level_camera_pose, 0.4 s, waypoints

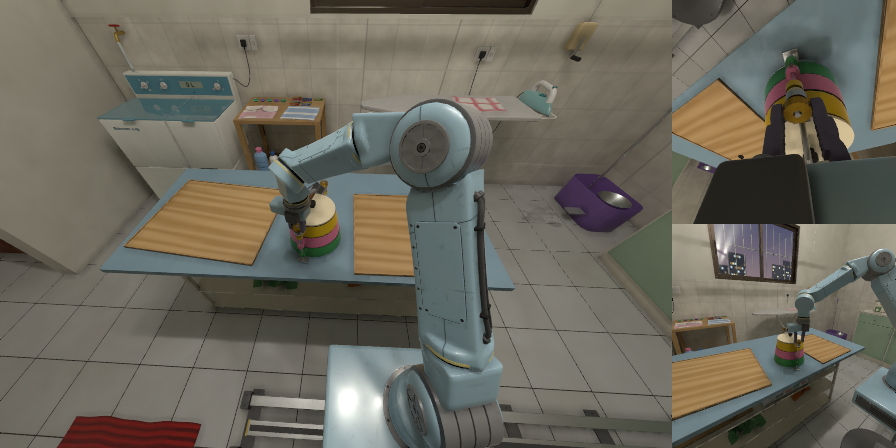R -101 489 432, 0 100 -1, -93 0 37, 27. Base. Camera 674, 0 74 67, 100 0 0
R475622358500600499407500537027 B500500500

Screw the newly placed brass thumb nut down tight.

R472622356500600499465500594017
